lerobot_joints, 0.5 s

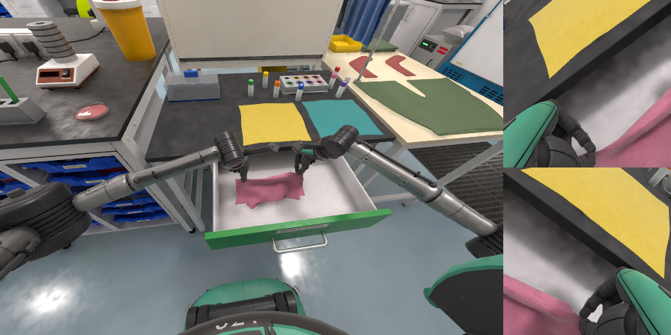R joints 32 56 -35 111 46 -69 38, 494 -242 765, -18 9 -98, 98 5 -18, 0, tips 12 43 123, 16 56 125, 6 45 63, -10 43 56, -22 42 51. L joints 68 22 -79 99 38 -79 74, 484 -43 771, -20 -10 -98, -98 6 19, 0, tips 11 -42 123, 17 -53 124, 6 -45 63, -10 -43 56, -22 -42 50. Torso joints 208. Base. Head -8 42. Camera 154 -12 1249, 61 -10 -78, -14 -99 2
{"right_j1.pos": 32.0, "right_j2.pos": 56.1, "right_j3.pos": -34.9, "right_j4.pos": 111.0, "right_j5.pos": 46.3, "right_j6.pos": -69.0, "right_j7.pos": 37.9, "right_grip.pos": 0, "right_thumb_x.pos": 11.8, "right_thumb_y.pos": 43.1, "right_thumb_z.pos": 122.5, "right_index_x.pos": 16.0, "right_index_y.pos": 56.5, "right_index_z.pos": 125.0, "right_middle_x.pos": 6.4, "right_middle_y.pos": 44.5, "right_middle_z.pos": 62.8, "right_ring_x.pos": -10.1, "right_ring_y.pos": 42.6, "right_ring_z.pos": 55.7, "right_little_x.pos": -21.8, "right_little_y.pos": 41.7, "right_little_z.pos": 50.8, "left_j1.pos": 67.7, "left_j2.pos": 21.9, "left_j3.pos": -78.6, "left_j4.pos": 98.7, "left_j5.pos": 37.9, "left_j6.pos": -79.1, "left_j7.pos": 73.8, "left_grip.pos": 0, "left_thumb_x.pos": 11.4, "left_thumb_y.pos": -41.5, "left_thumb_z.pos": 122.7, "left_index_x.pos": 16.6, "left_index_y.pos": -52.9, "left_index_z.pos": 124.4, "left_middle_x.pos": 6.4, "left_middle_y.pos": -45.5, "left_middle_z.pos": 62.5, "left_ring_x.pos": -10.2, "left_ring_y.pos": -42.6, "left_ring_z.pos": 55.5, "left_little_x.pos": -21.9, "left_little_y.pos": -41.7, "left_little_z.pos": 50.5, "t1.pos": 207.6, "forward.pos": 0.0, "left.pos": 0.0, "turn_left.pos": 0.0, "pan.pos": -7.9, "tilt.pos": 42.0}

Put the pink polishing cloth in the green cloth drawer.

{"right_j1.pos": 30.3, "right_j2.pos": 55.8, "right_j3.pos": -35.1, "right_j4.pos": 110.7, "right_j5.pos": 42.9, "right_j6.pos": -65.3, "right_j7.pos": 38.6, "right_grip.pos": 0, "right_thumb_x.pos": 16.9, "right_thumb_y.pos": 53.6, "right_thumb_z.pos": 119.0, "right_index_x.pos": 18.3, "right_index_y.pos": 42.8, "right_index_z.pos": 119.8, "right_middle_x.pos": 6.4, "right_middle_y.pos": 44.6, "right_middle_z.pos": 62.9, "right_ring_x.pos": -10.6, "right_ring_y.pos": 42.2, "right_ring_z.pos": 55.7, "right_little_x.pos": -21.4, "right_little_y.pos": 41.7, "right_little_z.pos": 50.8, "left_j1.pos": 66.6, "left_j2.pos": 21.9, "left_j3.pos": -79.9, "left_j4.pos": 98.2, "left_j5.pos": 34.1, "left_j6.pos": -77.1, "left_j7.pos": 74.8, "left_grip.pos": 0, "left_thumb_x.pos": 16.4, "left_thumb_y.pos": -53.2, "left_thumb_z.pos": 118.6, "left_index_x.pos": 18.8, "left_index_y.pos": -39.7, "left_index_z.pos": 118.8, "left_middle_x.pos": 6.4, "left_middle_y.pos": -45.6, "left_middle_z.pos": 62.5, "left_ring_x.pos": -10.6, "left_ring_y.pos": -42.4, "left_ring_z.pos": 56.1, "left_little_x.pos": -21.5, "left_little_y.pos": -41.7, "left_little_z.pos": 50.5, "t1.pos": 207.6, "forward.pos": -0.1, "left.pos": 0.0, "turn_left.pos": 0.0, "pan.pos": -7.9, "tilt.pos": 42.0}
